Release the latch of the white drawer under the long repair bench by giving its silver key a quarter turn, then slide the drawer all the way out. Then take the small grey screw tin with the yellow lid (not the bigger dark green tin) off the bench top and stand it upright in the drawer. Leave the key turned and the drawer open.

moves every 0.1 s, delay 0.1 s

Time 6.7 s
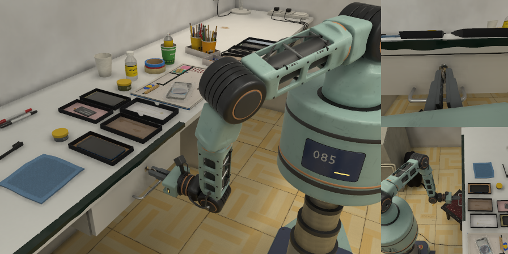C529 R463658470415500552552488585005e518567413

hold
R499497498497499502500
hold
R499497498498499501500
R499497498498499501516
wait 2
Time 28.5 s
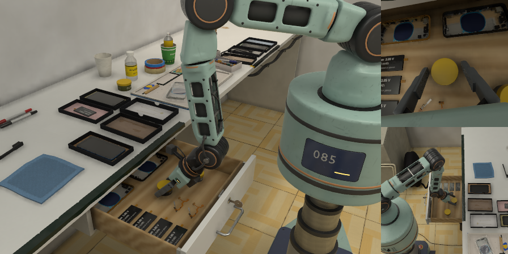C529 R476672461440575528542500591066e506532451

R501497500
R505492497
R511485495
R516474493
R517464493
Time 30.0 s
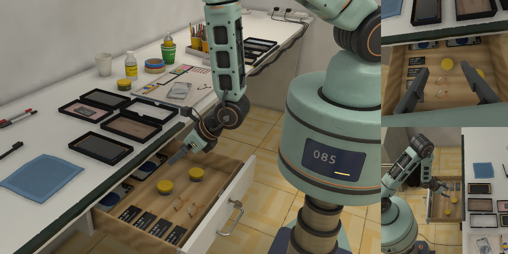C529 R487638457440575528542500591066e519499448

hold
hold
hold
hold
hold
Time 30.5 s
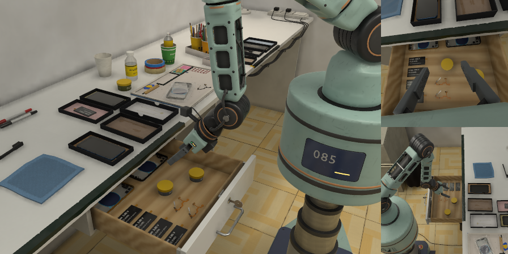C529 R487638457440575528542500591066e519499448

hold
hold
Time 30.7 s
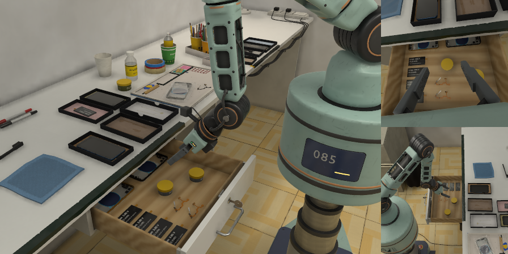C529 R487638457440575528542500591066e519499448

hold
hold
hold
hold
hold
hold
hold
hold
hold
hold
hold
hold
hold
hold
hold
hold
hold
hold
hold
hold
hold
R500500500
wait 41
R501499501
hold
hold
hold
hold
R500500499
hold
R500500500
hold
hold
hold
hold
hold
hold
hold
hold
hold
hold
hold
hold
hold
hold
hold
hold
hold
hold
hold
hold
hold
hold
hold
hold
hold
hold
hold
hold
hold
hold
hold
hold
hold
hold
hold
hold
R500499501
hold
hold
hold
hold
hold
hold
hold
hold
hold
hold
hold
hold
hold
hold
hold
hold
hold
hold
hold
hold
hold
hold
R500500500
done
